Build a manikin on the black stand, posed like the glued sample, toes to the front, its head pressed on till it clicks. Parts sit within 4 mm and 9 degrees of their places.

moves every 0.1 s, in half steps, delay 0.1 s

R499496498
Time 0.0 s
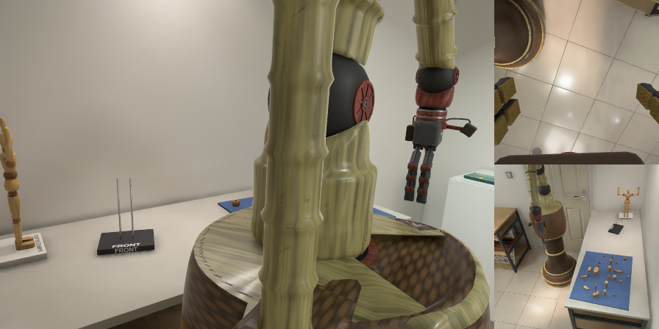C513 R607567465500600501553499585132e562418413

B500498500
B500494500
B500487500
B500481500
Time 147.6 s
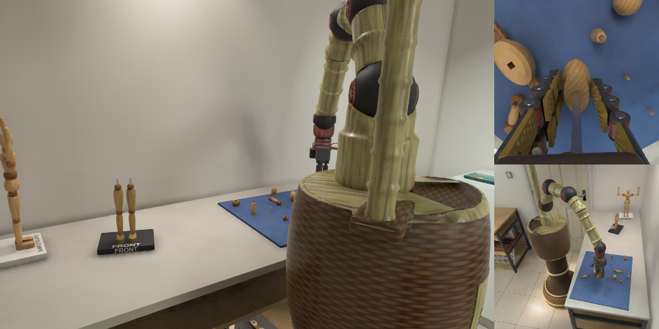C513 R571606598501600502508498600035e572461527

R398466444498494501500
R398466444499494503500
R398468444499492503500
R398466444498492501500
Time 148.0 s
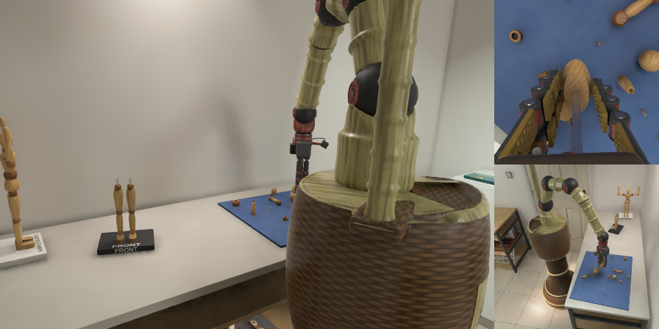C513 R551600587500600502503498600035e560452520

R399466446498494501500
R399466446498494501500
R398468444498494501500
R398468444498492501500
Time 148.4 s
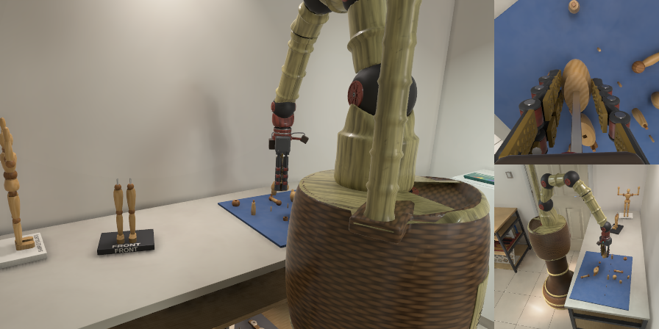C513 R527594575501600501498499600035e547444510

R398468444
R399466446501494502500
R398466444501492502500
R398466444498492501500
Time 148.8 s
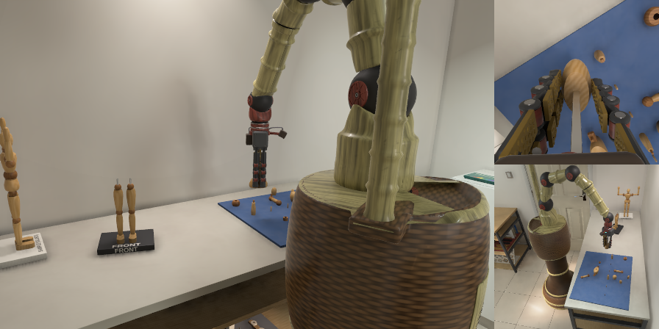C513 R510589565501600502494498600035e540440504

R398466444498494501500
R397466447498494501500
R397466447498494501500
R396466445498494501500
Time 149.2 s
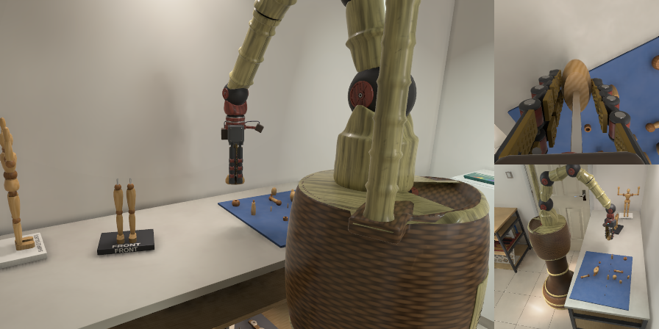C513 R487582553501600501489499599035e528436494

R396466445499494503500
R398468444499492503500
R399466446499492503500
R397466447500494500500
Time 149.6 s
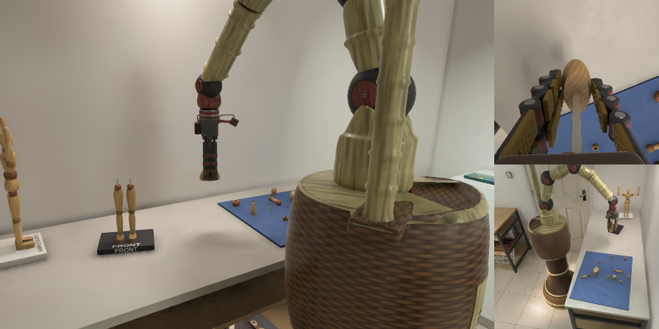C513 R469577543501600501485499599035e522435489

R397466447500494500500
R396468445498494501500
R399468446498494501500
R400466448499494503500
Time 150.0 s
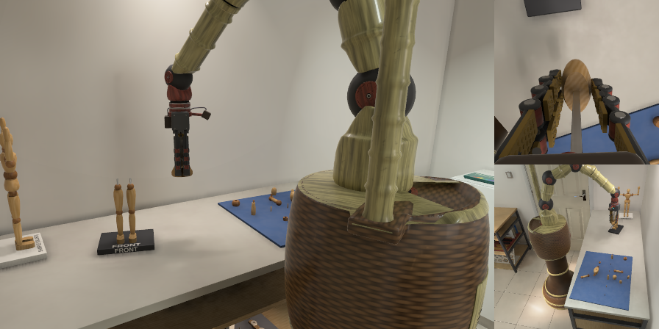C513 R448571532501600501481499598035e513435482

R401468447501494502500
R400466448501494502500
R401468447498492501500
R405470450498492501500
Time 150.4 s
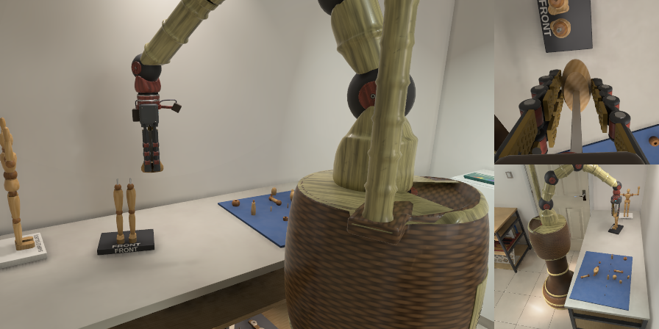C513 R427565521501600502476498597035e504437477

R423482458
R445492472
R472502485499498503500
R490504494
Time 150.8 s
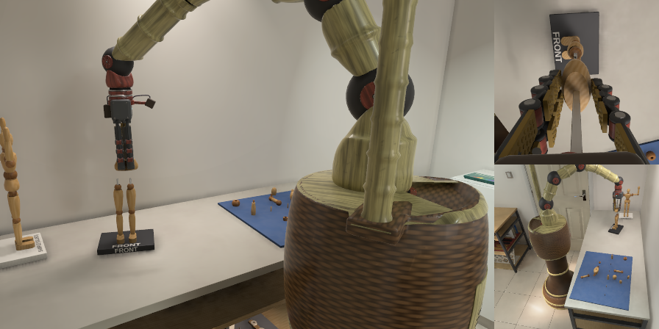C513 R412563513502600501474499596035e496442473

hold
R503498501
hold
Re497524499
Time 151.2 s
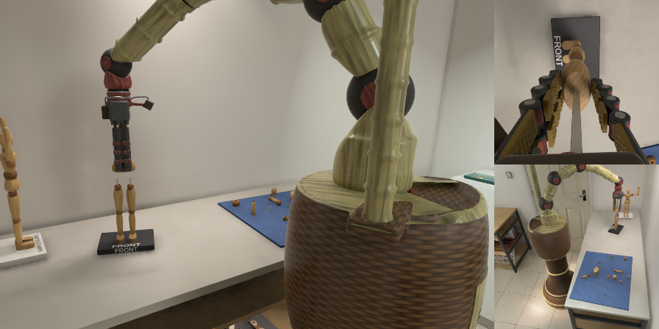C513 R411564513501600501473499596035e495442473

hold
hold
hold
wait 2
R506496504
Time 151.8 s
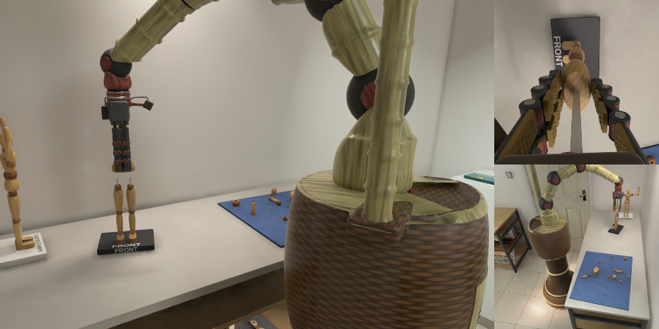C513 R411564513501600501473499596035e495443473

hold
R506496504
hold
R504496500
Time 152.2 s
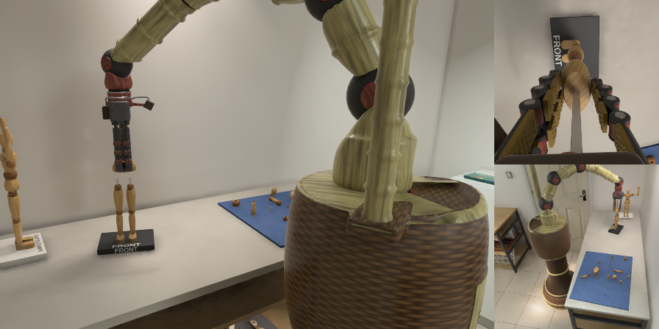C513 R412564513501600501473499596035e495443473

hold
R502498499
R500504500
R497510499499500503500
R499514498
R502512499
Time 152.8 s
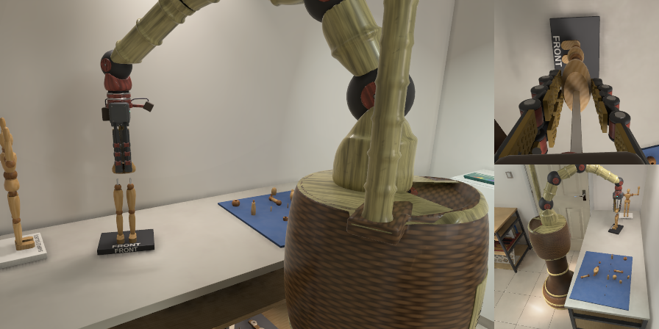C513 R411565513500600501473499596035e495444473

R504510500
R503506501
R503506501
R503504501
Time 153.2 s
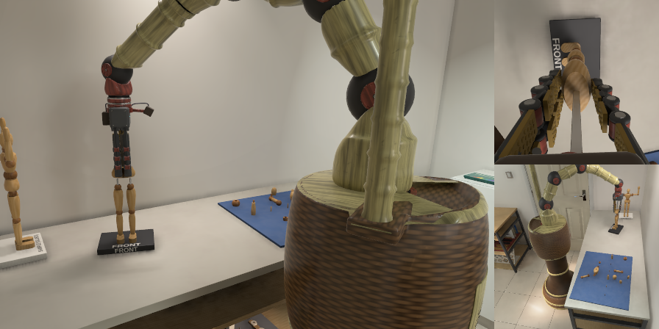C513 R411568513500600501473499596035e494446474

R504502500
R504502500
R503502501
R503504501
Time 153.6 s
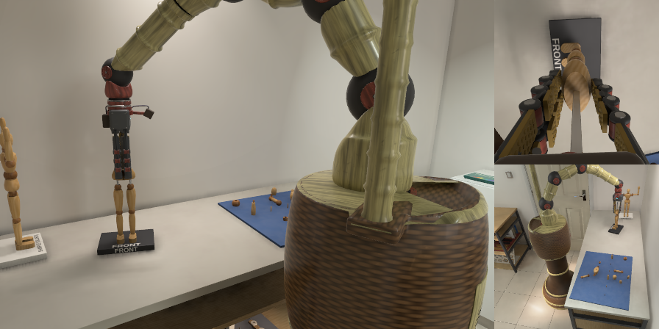C513 R411570513500600501473499596035e494446474

hold
hold
Re494520505
hold
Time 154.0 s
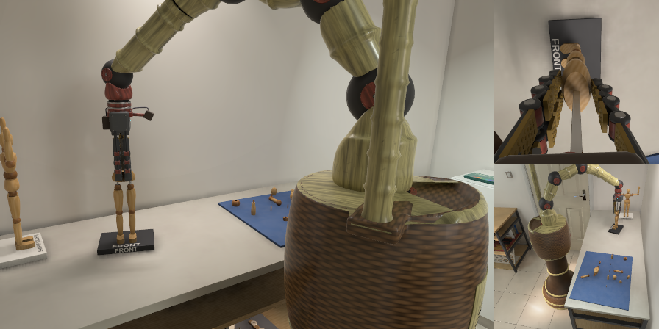C513 R411571513500600501473499596035e493447474

hold
R504498500
R504506500
R504514500500500500514
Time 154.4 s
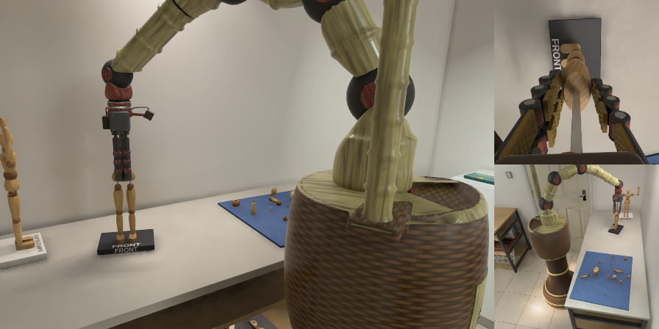C513 R411571513500600501473499596035e493447474

R503514501
R503508501
hold
R504498500
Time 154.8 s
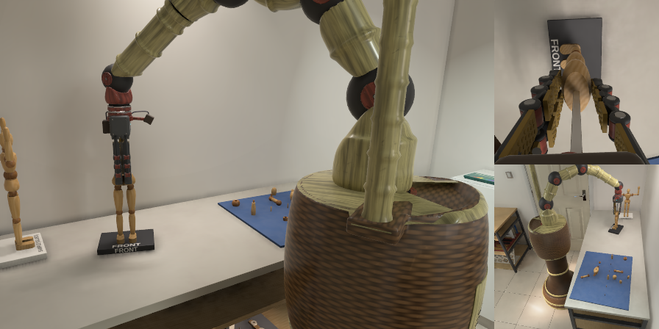C513 R411574513500600501473499596036e493449474

hold
hold
hold
hold
R523482506
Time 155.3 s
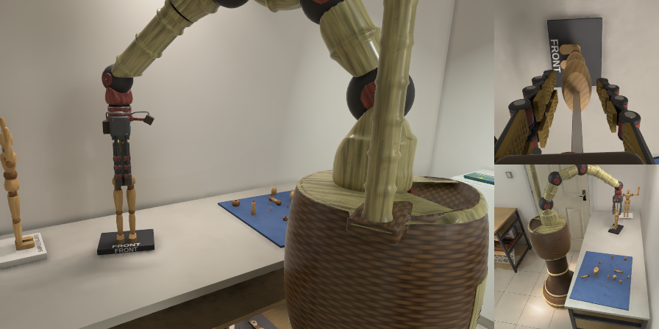C513 R411574513500600501473499596049e493449474

R547470512
R577474528
R596496543
R597518563
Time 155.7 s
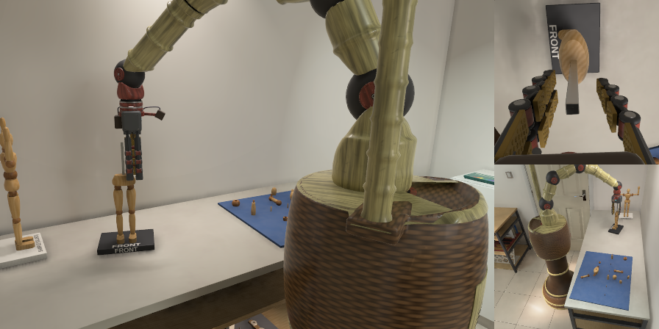C513 R424571518499600501473499596049e501442476

R584528576500500500496
R574536584
R570538585
R572538585
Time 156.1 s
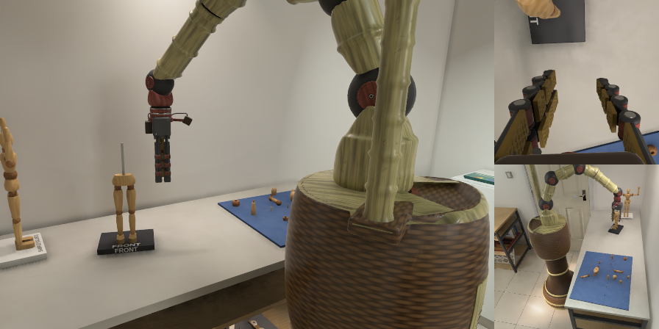C513 R439578534499600500473500596049e506444485

R574536584500500500500
R574534584
R572534585
R570538585
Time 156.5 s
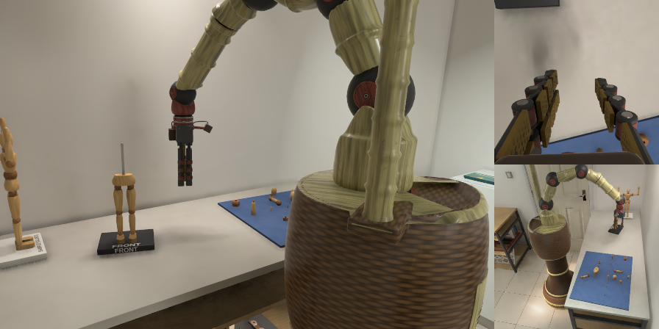C513 R451585550499600500473500596045e510447493

R569538584
R569538584
R571536583
R571536583
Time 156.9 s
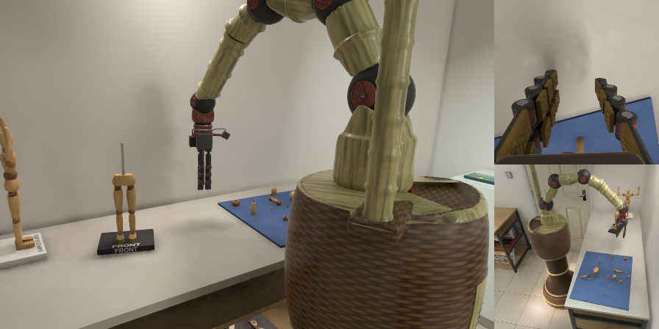C513 R466594569499600500473500596045e516456507

R571536583
R569536584
R569536584
R568536580
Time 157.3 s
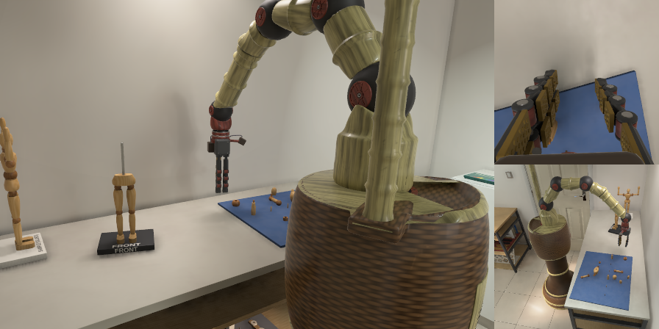C513 R480602587499600499473500596045e522465518

R564534577503500501500
R550532560
R533528539
R515520517
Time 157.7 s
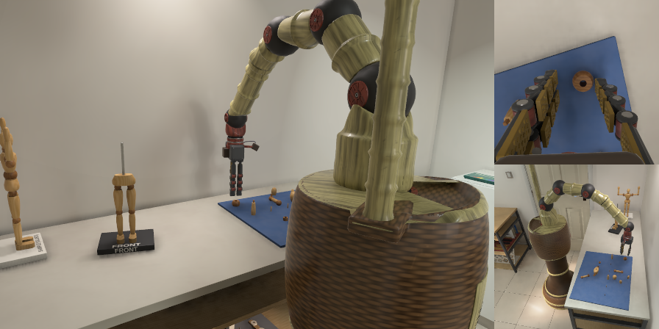C513 R491610600499600500473500596045e527474526

R507512505
Re497526504
hold
hold
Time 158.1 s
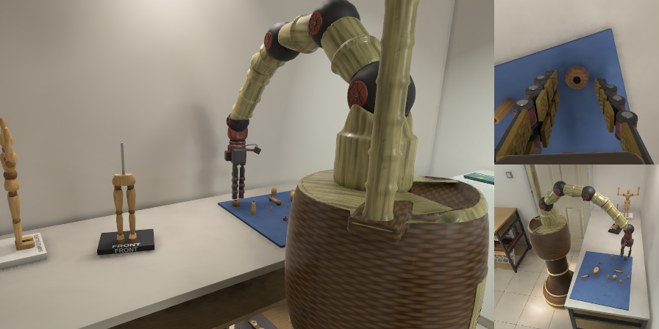C513 R492612601499600500473499596045e528476527

hold
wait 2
R498496496
R496496493
hold
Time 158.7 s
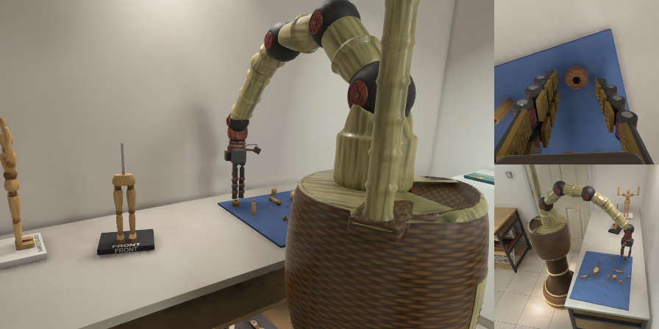C513 R491612601499600500473499596045e527476527

hold
hold
R503514501
R505532502
R506540499
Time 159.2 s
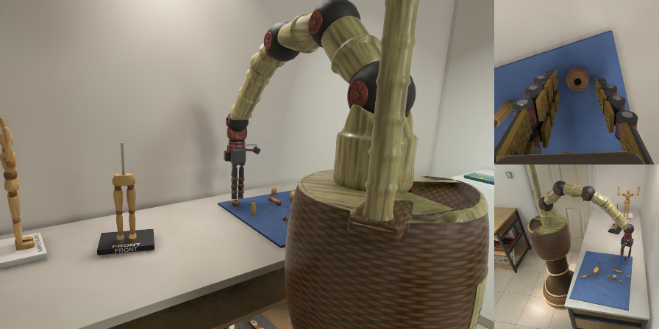C513 R491612601499600501473499596045e527476527

R502530499502500499460
R501518497502500499460
R500508496501500502460
R500500496501500502500
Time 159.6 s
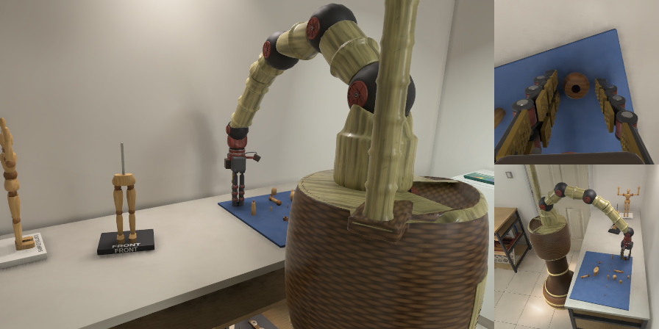C513 R492620601500600501473499596044e526482528

R501498497500500500462
hold
hold
hold
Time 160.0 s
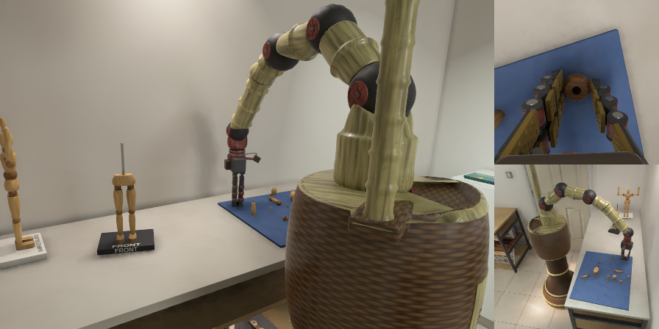C513 R492621601499600501473499596031e526482529

hold
hold
R490472485
R477446472
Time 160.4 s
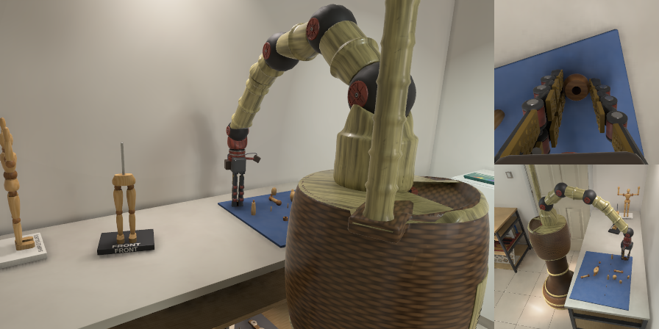C513 R492621601499600500473499596031e526482529

R458424452
R444424434
R435426425
R433426426
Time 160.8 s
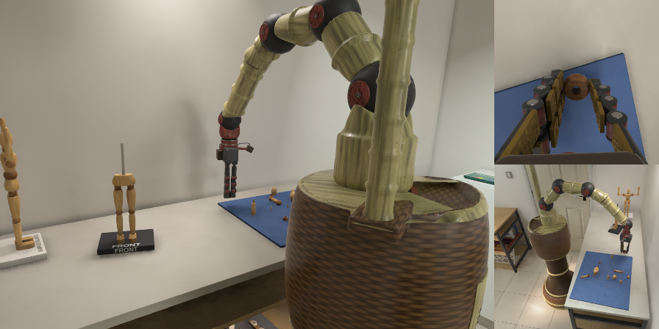C513 R483607591499600501473498596031e523471522

R433426426
R433428426
R433428424
R434426423
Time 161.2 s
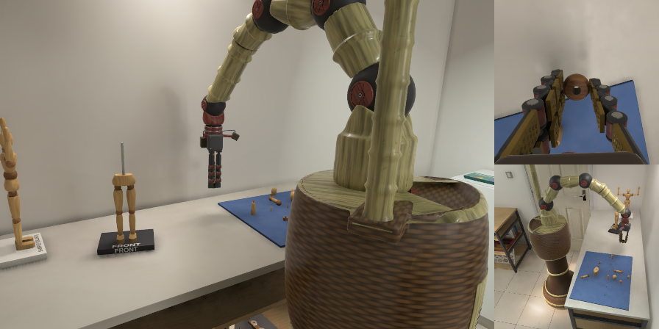C513 R469593577499600501473499596031e518458511

R433426424
R433426426
R433428424
R433426426500500500500
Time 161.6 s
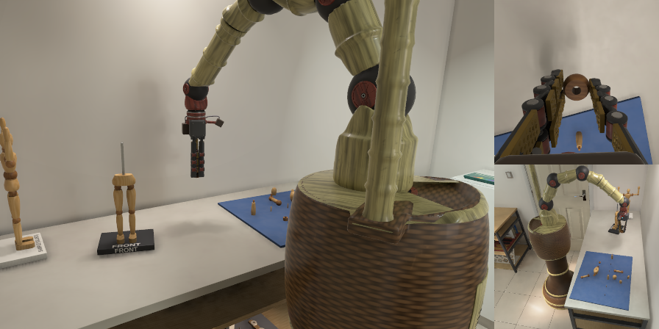C513 R456580562499600501473499596031e514448500

R433428424
R432426427
R433426426
R434428428
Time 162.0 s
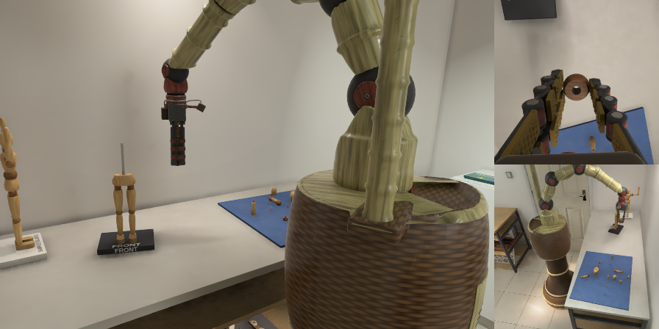C513 R442565547499600502473498596031e511440489

R434428428
R434426428
R436428427
R436428427
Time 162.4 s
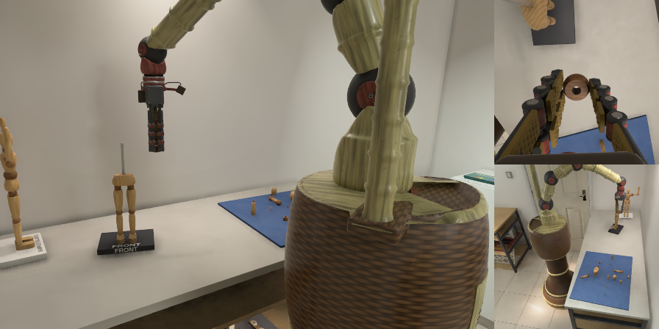C513 R429552532500600501473498596031e508435480

R435428430
R437432433
R449448443
R463466458
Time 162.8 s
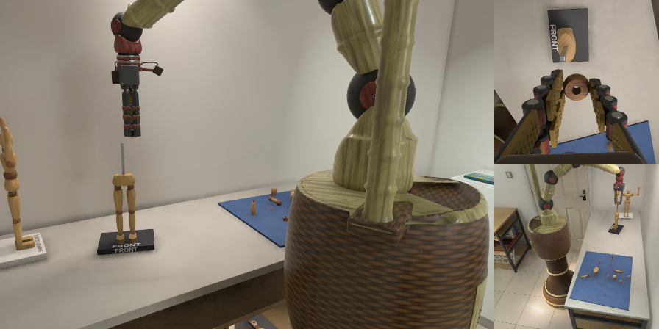C513 R415538518499600501473499596031e505432472

R481488476
R493498490
R501504497
hold
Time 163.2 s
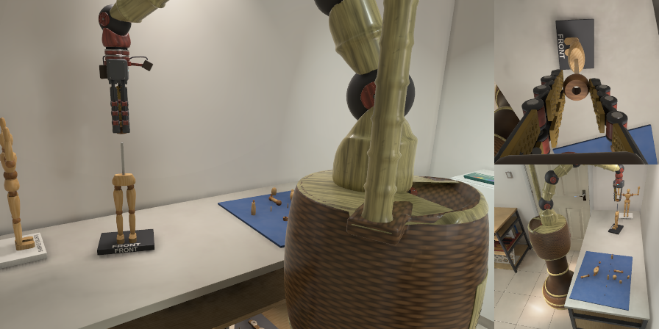C513 R411536513499600501473499596031e502432470

Re494518501
R504496498
hold
hold
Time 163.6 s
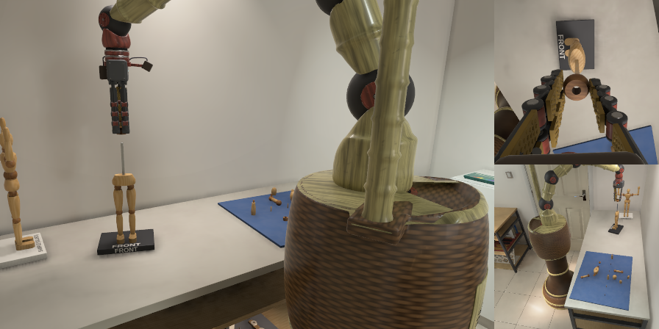C513 R411537513499600501473499596031e502433470

hold
hold
R506498504
R509498504
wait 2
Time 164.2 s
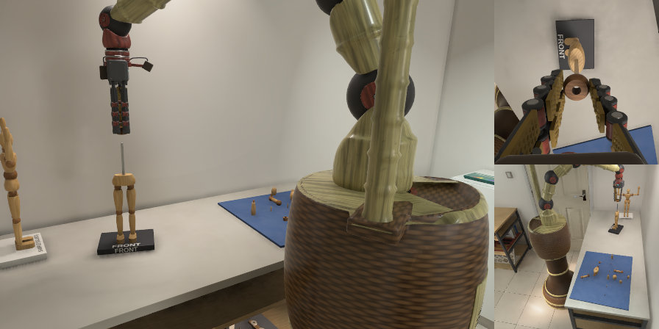C513 R412537513499600501473499596031e503432470

hold
hold
R500506500
R497514499
R498520501
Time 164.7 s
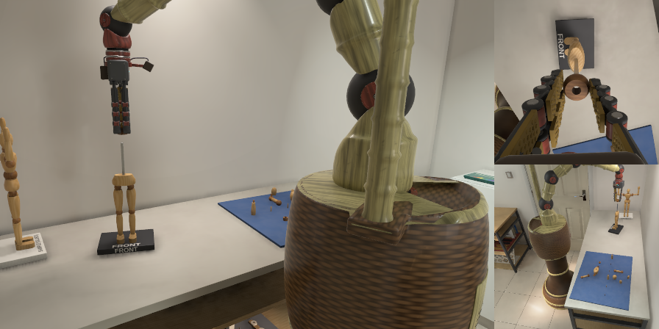C513 R412537513499600501473499596031e502433470

R500516500499500503500
R504512500
R504506500
R504504500
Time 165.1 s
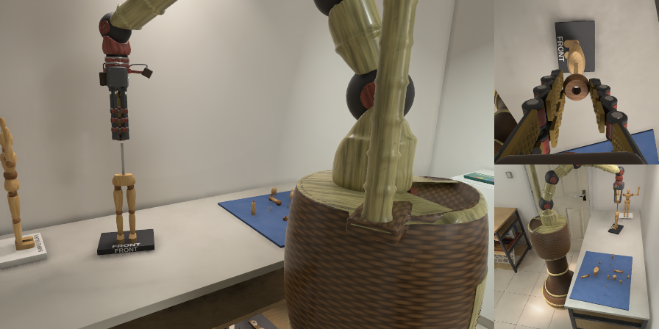C513 R411541513499600500473499596031e501434471

R503504501
R503506501
R503504501
R504504500
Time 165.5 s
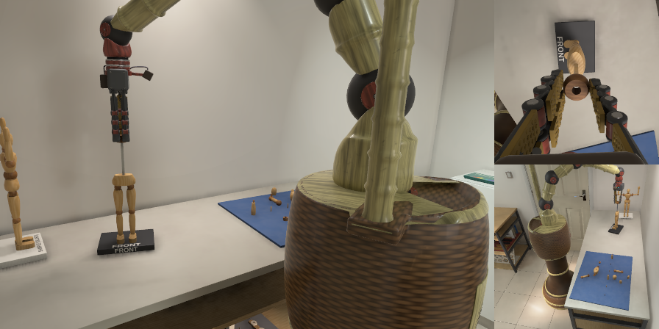C513 R411543513499600500473499596031e501435471

R504504500
hold
hold
hold
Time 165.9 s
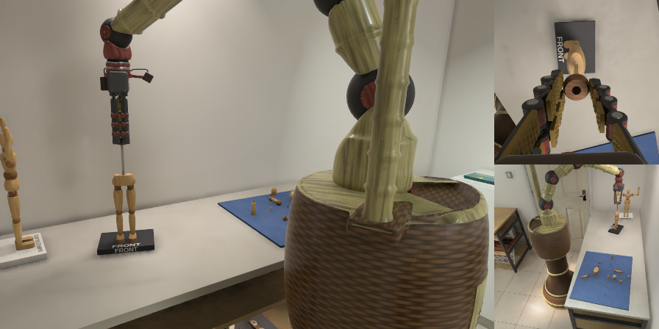C513 R411544513498600500473499596031e501435471

R504524500
R504552500
R504582500
R501584502
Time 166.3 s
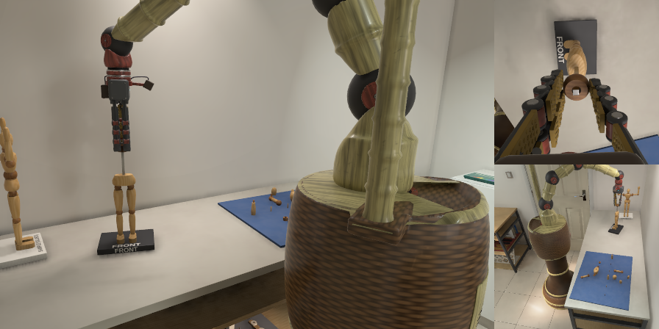C513 R411554513499600500473499596031e498439472

R503574501
R504550500501500502514
R504528500
R504514500
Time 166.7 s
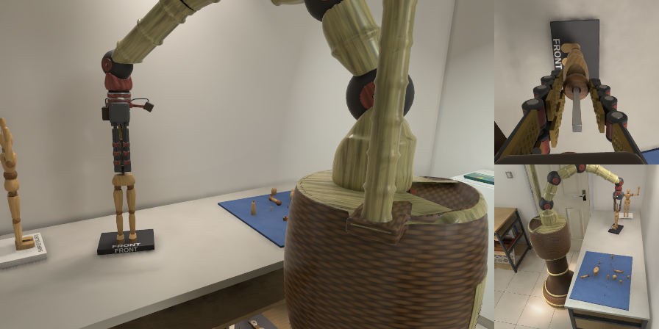C513 R411566513499600500473499596031e495444474

hold
hold
hold
hold
